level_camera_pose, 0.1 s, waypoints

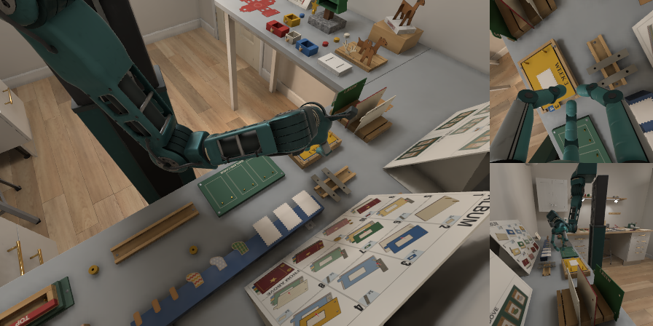R 183 504 408, 34 91 24, -36 37 -86, 21, tips 0 -18 152, 16 9 153, -16 9 152. Base. Camera 607, -1 82 57, 100 1 0
R546626352534591524464537414021t500500500i500500500m500500500 B500500500

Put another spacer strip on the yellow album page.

R546626352535591524464537414047t500480505i517509505m483510504 B501500500
